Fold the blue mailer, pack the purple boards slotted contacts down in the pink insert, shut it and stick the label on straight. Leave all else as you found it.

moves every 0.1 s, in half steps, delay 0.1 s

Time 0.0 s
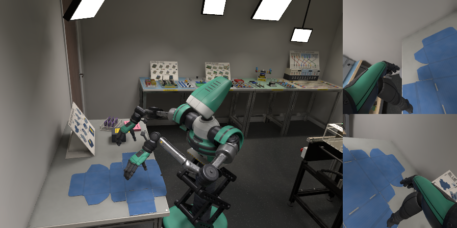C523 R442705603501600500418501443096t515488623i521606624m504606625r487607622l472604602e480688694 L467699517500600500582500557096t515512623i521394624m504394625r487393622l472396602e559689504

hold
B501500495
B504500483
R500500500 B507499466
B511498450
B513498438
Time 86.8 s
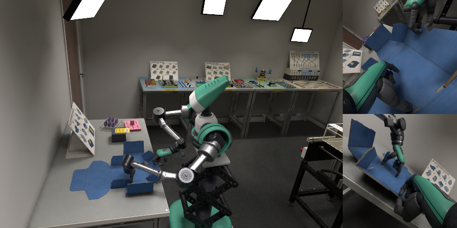C523 R494738589464593490411462475000t518534607i519556609m506543574r490540566l479539559e491683672 L456743561499600501504501400064t516508623i515402625m507456574r491459566l479461560e533706519

Rt501511493i502489492m500500498r500500497l500501498 Lt500499500i502502501
Rt503519487i504483486m500500497l501500497
Rt503521486i503482487m500500497r500500497l501501497
R498500499501500498500t502522486i501482488m500500497r500500497l501501498 Lt500499500i501502501
R487490497503506489500i503483490m500500497r500500497l501501498
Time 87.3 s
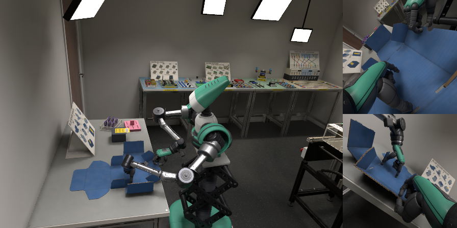C523 R493738589464593490411462475000t518535606i519553605m506543571r490540563l479540556e491683672 L456743561499600501504501400064t516509623i516402626m507456574r491459566l479461560e533706519

R476480496506512478500t503521486i503484491m500500497r500500497l500500498
R467476494507512473500m500500497r500500497l500500498 Lt501499500i501502500
R463478493507506471500 Li501501500
R459482492507500471500t504521485m500500497r500501497l500501498 Lt501499500
R456486491505500472500 Li501501500
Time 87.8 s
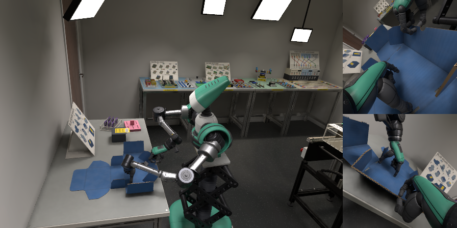C523 R488733588481598496404481480000t517536606i520552606m506543567r490540559l479540554e491682674 L456743561499600502504502400065t516509622i515402626m507456574r491459566l479461560e533706519

R456492491505500472500e499490511 Lt502499500
R459498492505500474500m500501498r499501499l500501498
R469506494504500482500
R483514498 Li502502501
R494518500t503518488i503485491m500501499r500502499 Lt503499500i502503501
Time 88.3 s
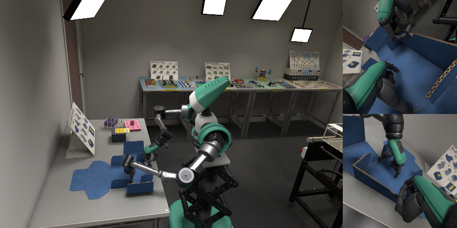C523 R481731586500600499402500479000t518537605i520552605m506544563r490542557l478542551e491681677 L456743561499600502504502400065t516509622i515402625m507456574r491459566l479461560e533706519

R494522500
Li502504501
Rt503519488i503486493 Lt503499501
Rt502518489i503485491
hold
Li502504501
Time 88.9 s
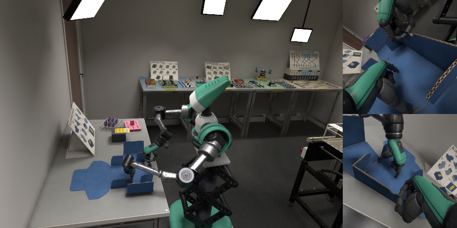C523 R481731586499600499402499479000t518537604i520551605m506545562r490543556l478542550e491681677 L456743561498600502504502400065t516510622i515403626m507456574r491459566l479461560e533707519

hold
Li502505501
hold
hold
Li502506502
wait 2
R494520500
R491520498 Li503504501
R489522499
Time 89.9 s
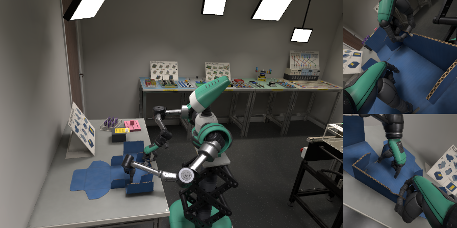C523 R481731586499600499402499479000t518537604i520551604m506545562r490543556l478542550e491681677 L456743561498600502504502400065t516510623i515403626m507456574r491459566l479461560e533707519

R489522499 Li503503501
R491524498 L501524498
L501512498t501495502i501504501
L501498498t500486503i500506500
L499480496t499482502i500509500
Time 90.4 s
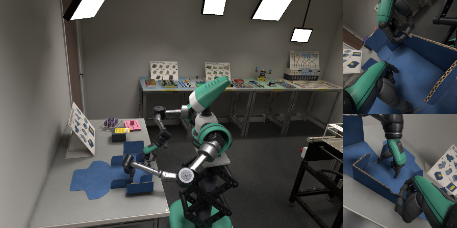C523 R480731586500600499402499479000t518537604i520551604m506545562r490543556l478542550e491681677 L456743561499600502504502400063t516508623i515404626m507456574r491459566l479461560e533707519

L499464496496500501500t499486500i500508499
L498456499497498505500t499492499i500507499
L499458498498496507500t499491499i500508499
L498458499500494508500t500489500i500511500
L497458495501492510500t500489500i500512500
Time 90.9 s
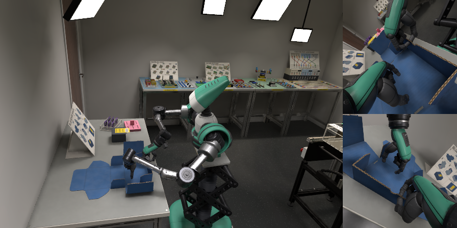C523 R480731586500600499402500479000t518537604i520551604m506545562r490543556l478542550e491681677 L457733561496600499506499400035t515488624i515418625m507456574r491459566l479461560e533704517

L494460493499492513500t500491500i500512500
L490464486499492513500t500492500i500512500
L483468482499494511500t500491500i500505500
L479476475499494511500t500492500i500506500
L475484469499492511500t501492498i501511497r499500499l500500499
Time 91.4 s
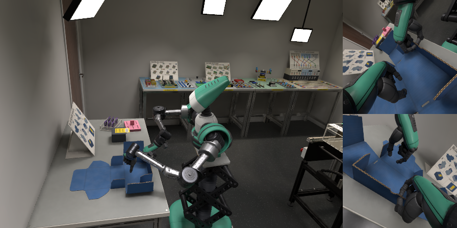C523 R480731586500600499402500479000t518537604i520551604m506545562r490543556l478542550e491681677 L454722557484599497513499401012t515472624i515434626m507456574r491459566l479461560e536701514

L472494466499492513500t500501500i500501500r499500500l501500500
L470500466499492513500t500498499i500503499
L470504466499494511500t501487496i502512496m500500498r500500498l500500499
L470504465499494511500t500499501i500498501m499500501r501500500l500500501e506494492
L470504465499492513500t500496499i500503499m499500500r500500499l500500499
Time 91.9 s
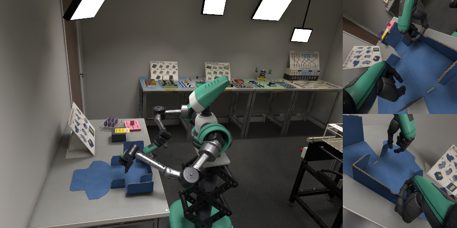C523 R479731586500600499402500479000t518537604i520551604m506545562r490543556l478542550e491681677 L448721550475597495518500402000t516463622i517446623m507456573r490460565l479461559e537701513

L472506464499492513500t499507503i498491503m500500501r500500501l500500501
L470508466499494511500i499495501
L468512467500496506500
L470516471499498504500t500502500
L471524475
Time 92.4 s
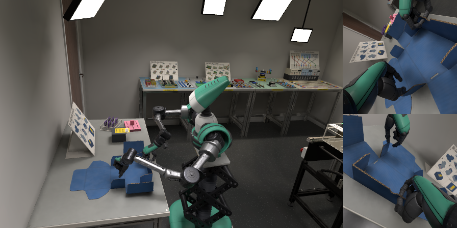C523 R479731586500600499402500479000t518537604i520551604m506545562r490543556l478542550e490681677 L441722541467594493524501403007t515469625i515438625m507456574r490460566l478461560e537700512

L474530478
L476536486
L479538491
L484536494
L487530497
